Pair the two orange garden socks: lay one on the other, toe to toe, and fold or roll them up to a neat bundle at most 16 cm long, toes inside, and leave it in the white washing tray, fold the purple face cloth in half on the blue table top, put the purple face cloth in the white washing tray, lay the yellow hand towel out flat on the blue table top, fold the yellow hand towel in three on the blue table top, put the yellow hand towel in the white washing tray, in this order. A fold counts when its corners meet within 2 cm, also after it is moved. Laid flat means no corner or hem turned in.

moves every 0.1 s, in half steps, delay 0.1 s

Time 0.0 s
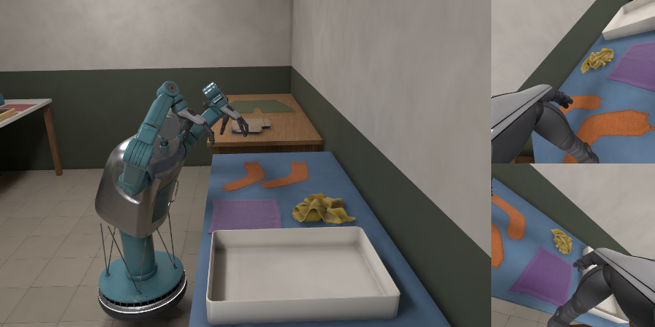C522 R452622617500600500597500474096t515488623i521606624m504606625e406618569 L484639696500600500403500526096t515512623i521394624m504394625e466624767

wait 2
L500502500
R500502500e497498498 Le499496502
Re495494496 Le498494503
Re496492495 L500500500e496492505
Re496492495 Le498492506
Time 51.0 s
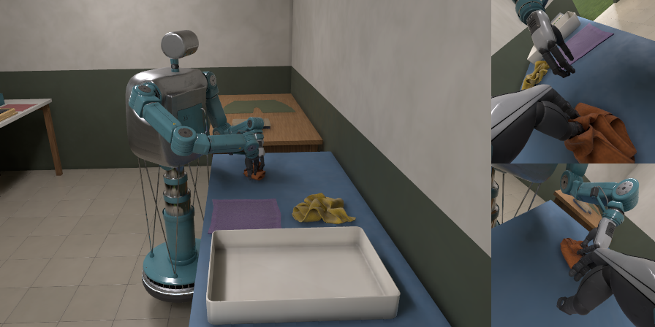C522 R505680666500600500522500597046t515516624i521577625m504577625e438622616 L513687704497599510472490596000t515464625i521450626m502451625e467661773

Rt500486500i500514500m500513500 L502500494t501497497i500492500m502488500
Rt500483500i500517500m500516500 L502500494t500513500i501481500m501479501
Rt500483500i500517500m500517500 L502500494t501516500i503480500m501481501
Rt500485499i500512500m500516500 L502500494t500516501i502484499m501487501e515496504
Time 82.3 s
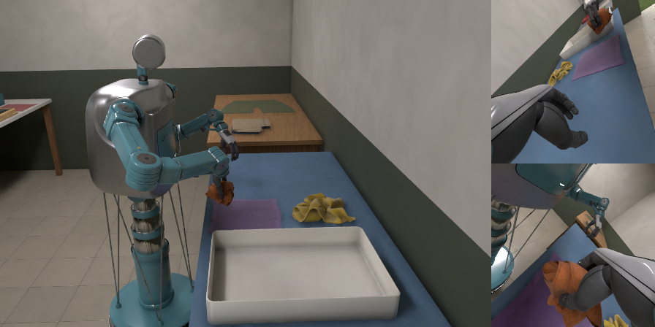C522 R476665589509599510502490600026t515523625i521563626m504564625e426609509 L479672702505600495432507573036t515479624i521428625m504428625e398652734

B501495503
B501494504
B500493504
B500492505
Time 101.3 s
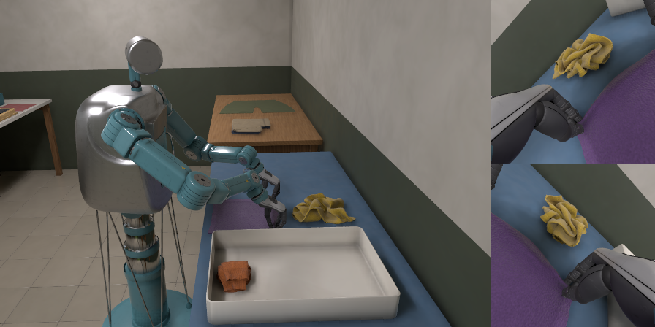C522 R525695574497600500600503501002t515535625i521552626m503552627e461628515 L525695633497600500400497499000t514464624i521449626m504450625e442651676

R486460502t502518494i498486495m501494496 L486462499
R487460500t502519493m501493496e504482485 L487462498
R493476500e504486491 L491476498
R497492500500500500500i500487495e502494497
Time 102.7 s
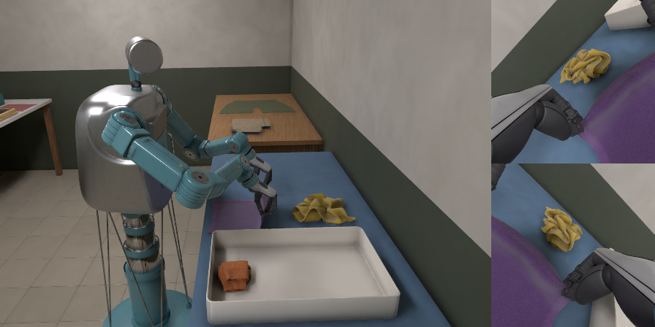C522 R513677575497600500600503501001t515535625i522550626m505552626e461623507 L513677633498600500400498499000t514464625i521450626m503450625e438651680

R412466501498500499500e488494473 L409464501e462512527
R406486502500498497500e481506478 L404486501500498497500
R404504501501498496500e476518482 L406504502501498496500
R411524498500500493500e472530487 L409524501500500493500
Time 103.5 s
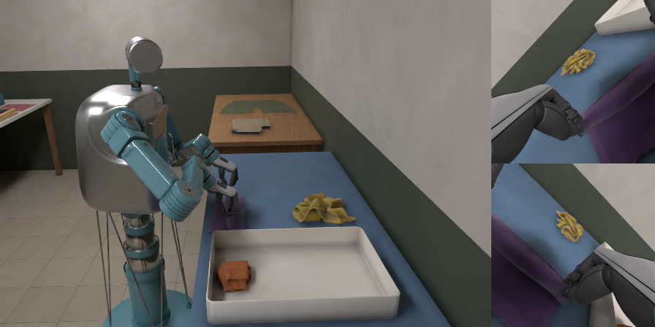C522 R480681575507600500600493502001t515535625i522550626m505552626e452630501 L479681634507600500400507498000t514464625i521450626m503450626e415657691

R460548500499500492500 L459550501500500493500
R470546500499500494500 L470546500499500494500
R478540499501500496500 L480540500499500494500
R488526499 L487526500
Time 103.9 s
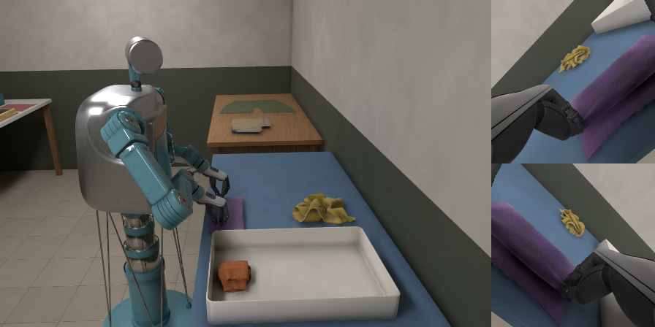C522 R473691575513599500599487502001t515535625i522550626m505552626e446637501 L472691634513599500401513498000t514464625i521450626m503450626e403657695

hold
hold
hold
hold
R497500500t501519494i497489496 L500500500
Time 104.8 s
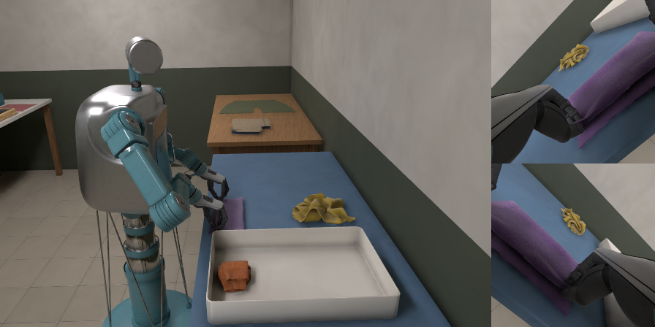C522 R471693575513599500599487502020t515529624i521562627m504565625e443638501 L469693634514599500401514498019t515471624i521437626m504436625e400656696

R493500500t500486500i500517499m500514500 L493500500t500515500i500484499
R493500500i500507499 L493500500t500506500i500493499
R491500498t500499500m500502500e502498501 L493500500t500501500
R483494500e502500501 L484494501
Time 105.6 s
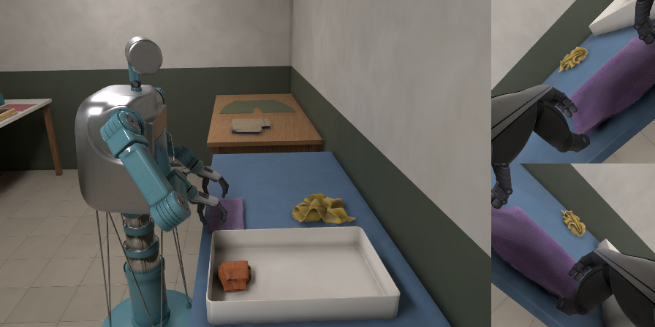C522 R468688577512599501599488502048t515515625i521578626m504579626e444639502 L467689632512599500401512499048t515485624i521422625m504422625e398657695

R537486530499502512500 L543486470500502510500e557512461
R523496520 L524496481500502507500
L508498493
hold
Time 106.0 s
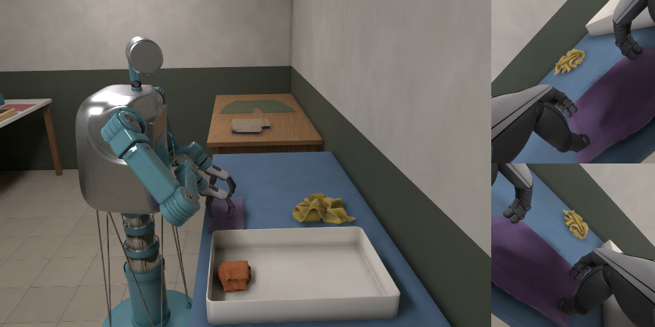C522 R474686582506600500600494500048t515515625i521578626m504579626e450638508 L473686627505600500400505500048t515485624i521422625m504422625e409659687

L500500500
R496500499 L497502500
R478504493 L478506499
R461512488 L461512495
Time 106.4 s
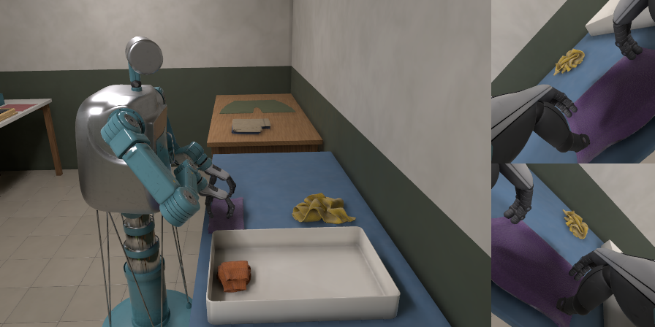C522 R473686582506600500600494500048t515515625i521578626m504579626e450638508 L473686627506600500400506500048t515485624i521422625m504422625e409659687

R467526490 L466524495
R485536496e490508497 L484536498
R497542500 L497542500
R502538501 L500538500
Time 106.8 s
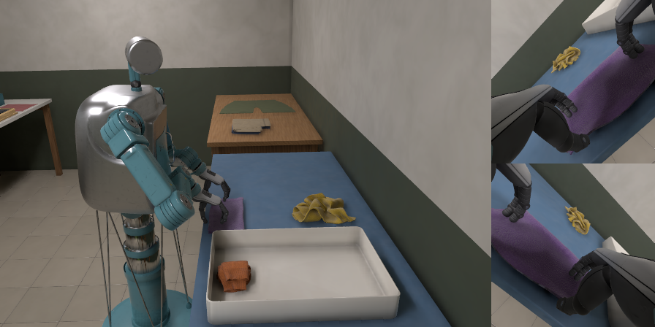C522 R467692580506600500600494500048t515515625i521578626m504579626e446640507 L467692626506600500400506500048t515485624i521422625m504422625e403660688

R500522500 L500522500
hold
hold
hold
R501504498t500506500i500495500m500495500 L502506501t500495500i500505500m500504500
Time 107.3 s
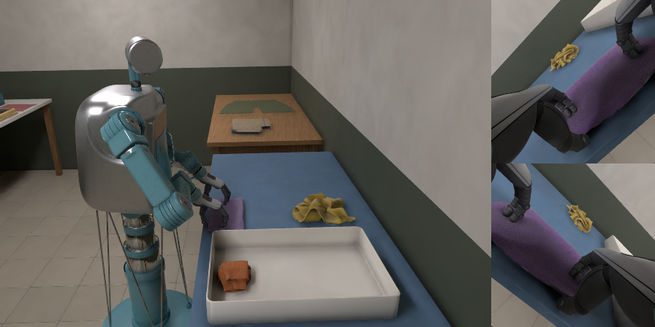C522 R468695580507600500600493500048t515515625i521578626m504578625e445641507 L468695626506600500400506500048t515485624i521422625m504422625e402659688

R506504499 L504506501
R506504499t500505500i500495500m500495500 L506504499t500495500m500504500
R506504499t500505500i500494500m500495500 L506504499t500496500i500504500m500504501
R506504499500500503500t500505500i500494500m500495500 L504506501t500496500i500504500m500504501
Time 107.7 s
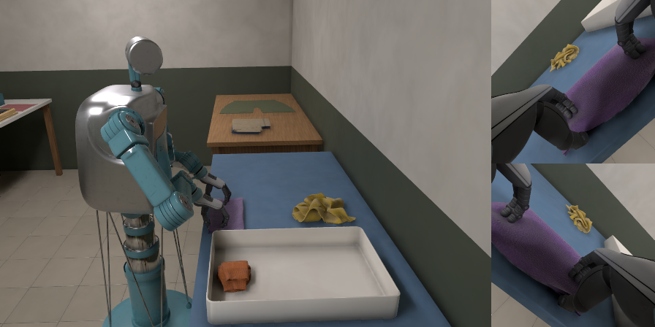C522 R469695580507600500600493500038t515521625i521574626m504574625e445641507 L469695626507600500400507500039t516480624i521426625m504427625e403659688

R506504499i500494500m500495500 L506506499t500496500i500504500m500504500
R504506498t500505500i500494500m500495501 L506506499t499496500i500504500m500505500
R504506498t500505500i500494500 L506506499t499496500i500504500
R504506498t500506500i500493500m500495500 L504506501t500496500i500504501m500504501
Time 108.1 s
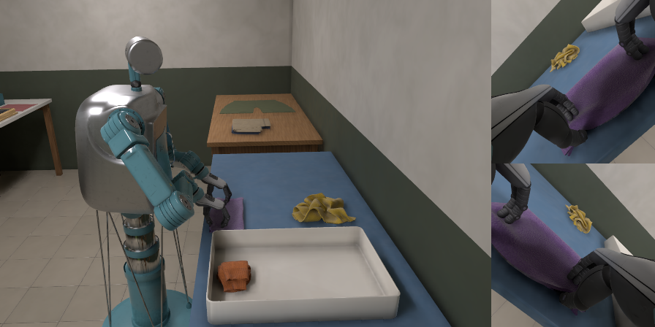C522 R470695580507600500600493500027t515526625i521568626m504568625e446641507 L470695626507600500400507500030t515476624i521431625m504432625e404660688

R506506499t500506500i500493500m500494500 L504506501t500495500m500504501
R506506499t500506500i500492500m500494500 L506506499t500495500i500504500m500504500
R504506498t500506499i500492499m500495500 L507506500t500495500i500506500m500505500
R504508498t500507499i500491499m500494500 L507508500t500495500i500505500m500505500
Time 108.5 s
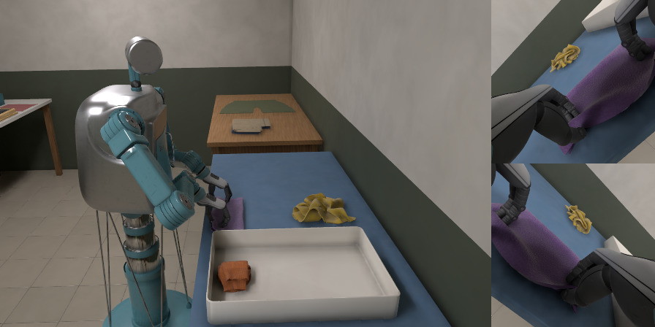C522 R472695580507600500600493500015t515532625i521561627m504562626e446640507 L471695626507600500400507500020t515471625i521436625m504437625e404660687

R504508498i500491499m500494500 L504508501t500495500i500505500
Rt499505500i500498499m500494500 L503506500t500494500i500505500m500504501
R501508498t499501500m500494500 Lt500494500i500505500m500504501
Rt499503499i500498499m500498499 L500508500t500492499i500506500m500505500
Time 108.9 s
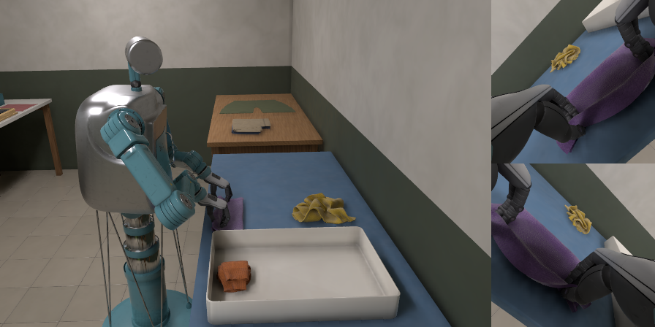C522 R473695580507600500600493500007t516534625i521556626m504557626e446640507 L473695626507600500400507500011t515468625i521442626m504442625e405660687

Rt500509497i500492498m500497498 Lt500497499i500507500m500506500
Rt501516495i500489497m501496497 Lt500493499i500504499m500502500
R500504497t501519494i499487496m501494498 L499506502t501486496i500507497m501503498
R504484498 L503488500t501479494i500510495m501506497
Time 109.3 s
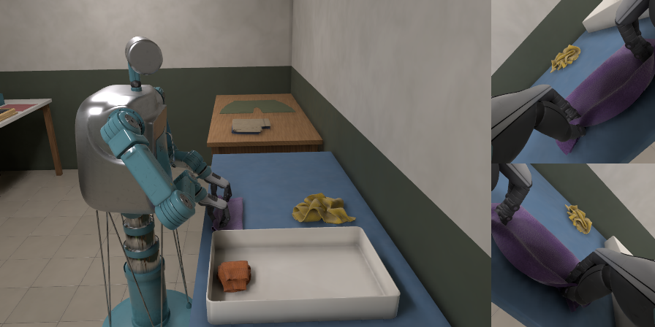C522 R473695580506600500600494500002t516536624i521552625m504554624e446640507 L473695626507600500400507500008t515469626i521446627m504445626e406660687

R510464500m500497499e517484500 L510466500t502475492i499512494m501507497e522500497
R516450502t501516494i499489495m500498499 L514452498e529498494
R515450504m500498499 L514450498
R509468502 L508468499
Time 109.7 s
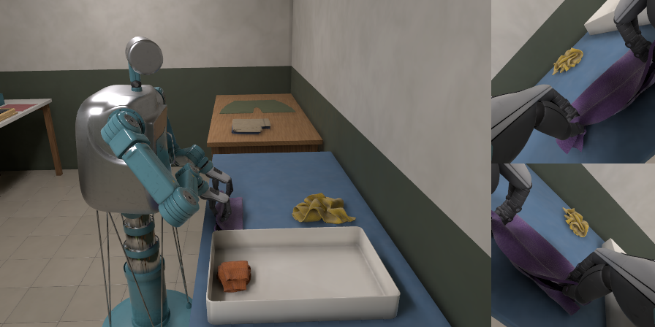C522 R475687580506600500600494500000t516539624i521552625m505551624e449637507 L475687626506600500400506500003t515465625i520446626m505446625e409660686

L503488500
hold
hold
hold
R490518503500500497500 L493520500500500497500
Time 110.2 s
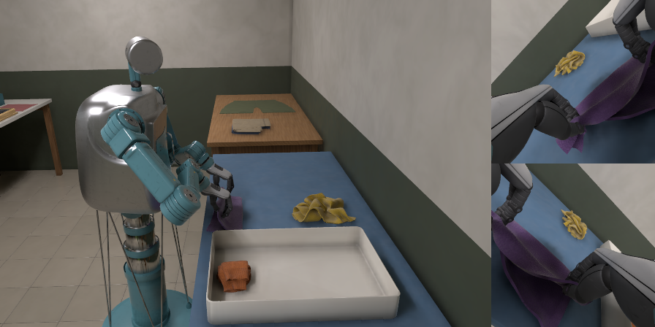C522 R476684580506600500600494500000t516539624i521552625m505551624e451636507 L476684626506600500400506500003t514464625i520446626m505446625e411660685

R481536506500500493500 L483538500
R477544508500500490500 L480546500501500496500
R478540506500500490500 L480542500
R486526505 L487528500500500497500
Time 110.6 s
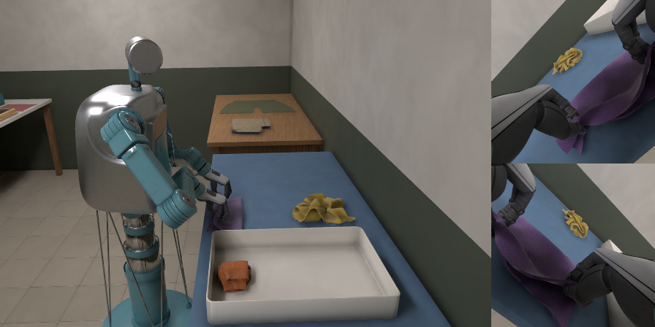C522 R472691582511599500599489500000t516539624i521552625m505551624e448640508 L472692625508600501400508500003t514464625i520446626m505446625e407660687

L496510499
hold
hold
R498500499t500512496i499492497m500501500
R496500499t499497499i500506500m499512501
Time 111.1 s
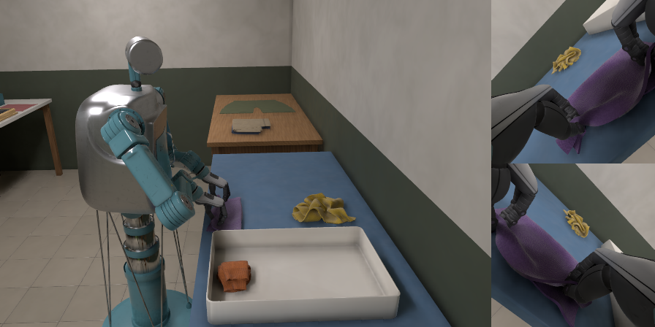C522 R471694582512599500599488500000t516539624i521552625m505551624e446642509 L471694625509600500400509500003t514464625i520446626m505446625e404660687

R493502500t499481501i500521501m500521502
R493500500t499476500i500525500m500524501
R494500501i500520499m500517500
R494500501t500490500i500509499e504498501
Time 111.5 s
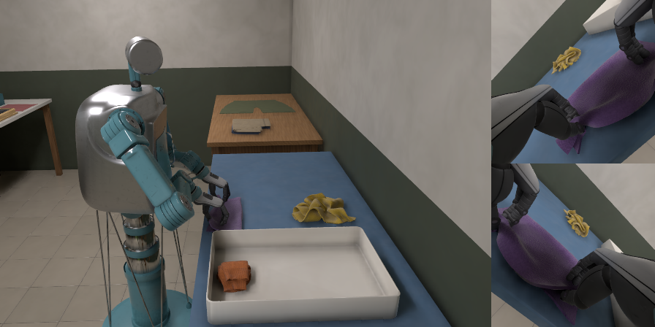C522 R470694582512599500599488500031t515524625i521570626m504571625e445642509 L471694625509600500400509500003t514464625i520446626m505446625e404660687

R494500501m500503500
R493500500
R493500500
R493500500
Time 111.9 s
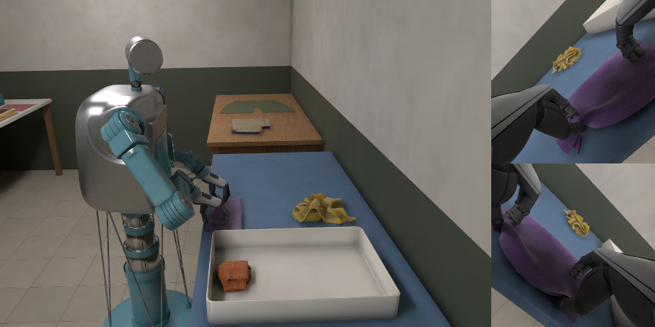C522 R468694582512599500599488500050t515514625i521579625m504579625e446642509 L471694625509600500400509500003t514464625i520446626m505446625e404660687

R486496499
R480494500
R484496501e470520497
R494498501e446534495
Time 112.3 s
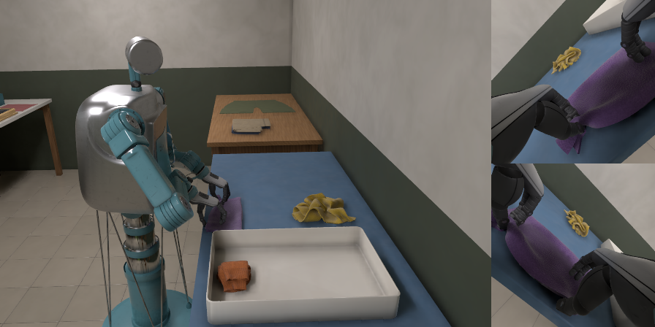C522 R465693582512599500599488500050t515514625i521579625m504579625e444643509 L471694625509600500400509500003t514464625i520446626m505446625e404660687

Re432538494
Re430536497
Re428534503
Re427532507
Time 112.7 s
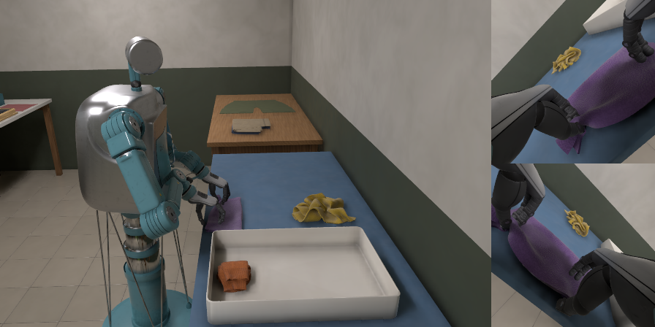C522 R465693582512599500599488500050t515514625i521579625m504579625e432650508 L471694625509600500400509500003t514464625i520446626m505446625e404660687

Re425530513
Re424528518
Re424524525
Re423522529
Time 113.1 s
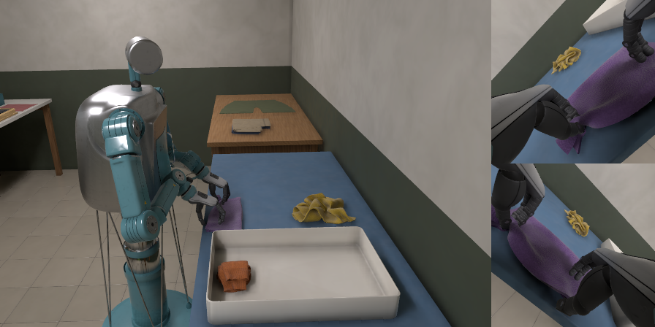C522 R465693582512599500599488500050t515514625i521579625m504579625e416657511 L471694625509600500400509500003t514464625i520446626m505446625e404660687

Re421518535
R503494500500500500500e435514539
R513472502500502503500e477510538
R524458505501504506500e518510536
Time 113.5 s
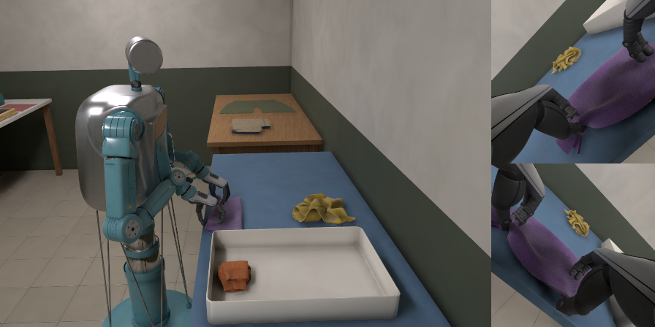C522 R465692582511599500599489500050t515514625i521579625m504579625e400661518 L471694625509600500400509500003t514464625i520446626m505446625e404660687

R534468511501504508500
R536484509498504509500
R521494506499502504500
R506498502
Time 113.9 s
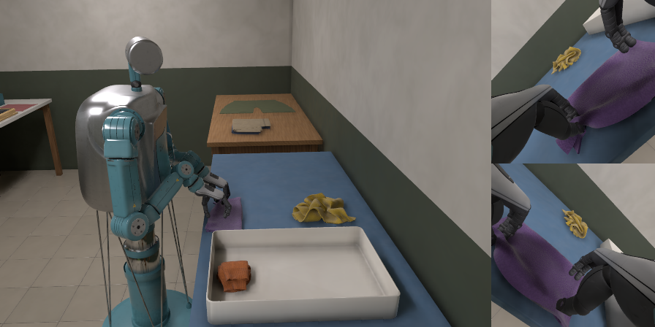C522 R471686584506600500600494498050t515514625i521579625m504579625e406663526 L471694625509600500400509500003t514464625i520446626m505446625e404660687

hold
hold
R486510505500500497500
R471522508501498496500
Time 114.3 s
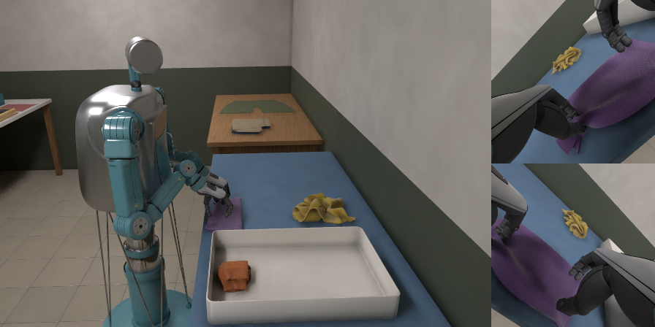C522 R472686584506600500600494497050t515514625i521579625m504579625e406663526 L471694625509600500400509500003t514464625i520446626m505446625e404660687

R470532507501498496500
R478536506500498497500
R488536503
R496530502
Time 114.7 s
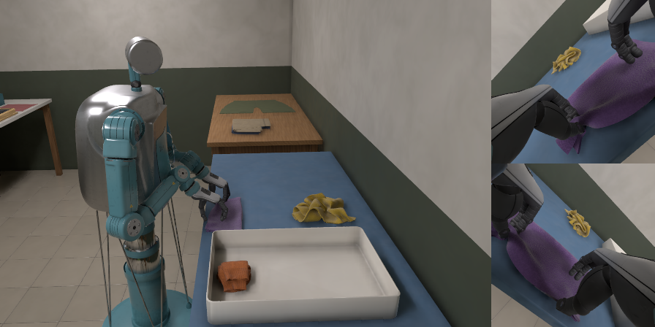C522 R466692585509600500600491498050t515514625i521579625m504579625e401663524 L471694625509600500400509500003t514464625i520446626m505446625e404660687

R500518500
hold
hold
R503506500t500504500i500497500m500497500
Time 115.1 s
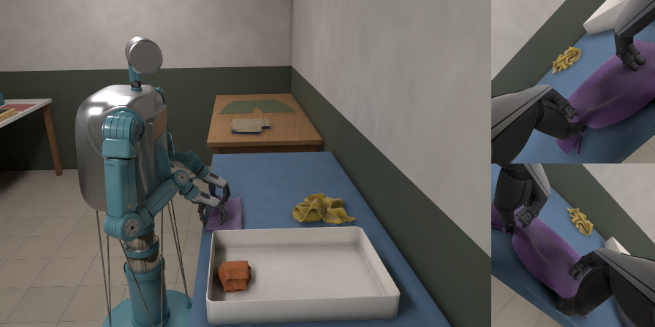C522 R466695586509600500600491499050t515514625i521579625m504579625e399662524 L471694625509600500400509500003t514464625i520446626m505446625e404660687

R506506499t500506500i500495500m500495500
R508506499
R508506499i500495500m500495500
R507506498t501506500i500495500m500495500
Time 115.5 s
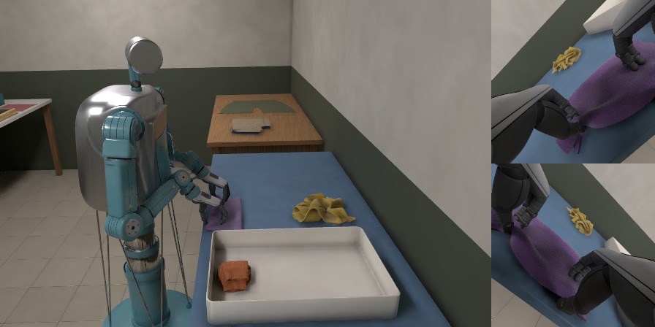C522 R467695586508600500600492499044t515516625i521575625m504575625e400662524 L471694625509600500400509500003t514464625i520446626m505446625e404660687

R507506498i500495500m500496500
R507506498t500506499i500495500m500495500
R508506499t500506499i500495500m500496500
R508506499t500506500i500495500m500496500
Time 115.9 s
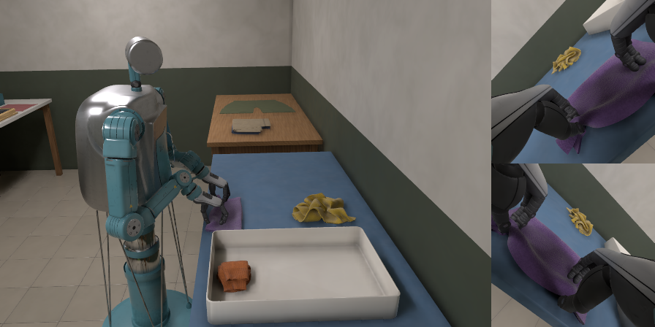C522 R468695586509600500600491499034t515520624i521569625m504570625e401663524 L471694625509600500400509500003t514464625i520446626m505446625e404660687

R506506499i500495500m500496500
R506506499500500500500t500504500i500495500m500496501
R508506499t500506500i500495500m500496501
R508506499t500506500i500495500m500496501
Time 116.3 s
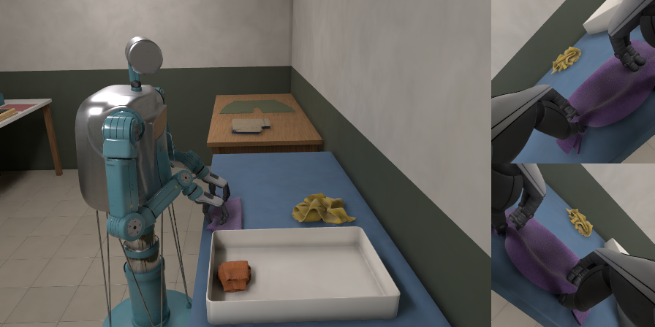C522 R470695586510600500600490499025t515524625i521564625m504564625e402663524 L471694625509600500400509500003t514464625i520446626m505446625e404660687

R506506499t500506500i500495500m500496500
R506506499t500506499i500495500m500496500e511498498
Rt500506499i500495500m500496500
Rt500506500i500495500m500496501
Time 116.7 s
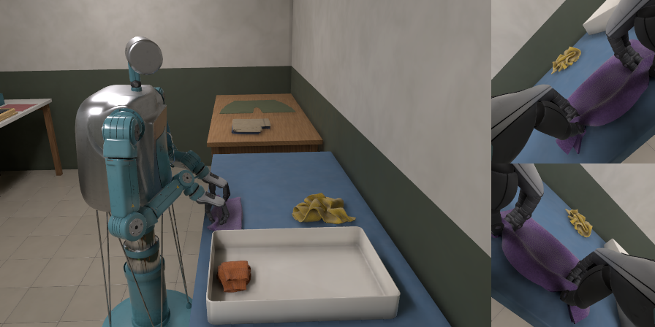C522 R471695586510599501599490499014t515529625i521557625m504558625e403662524 L471694625509600500400509500003t514464625i520446626m505446625e404660687

Rt500506500i500498500m500496501
Rt500501500i500500499m500495500
R500504500t500504499i500498499m500498499 L500500500
R506486499t500511497i499493498m500497498 L506484499
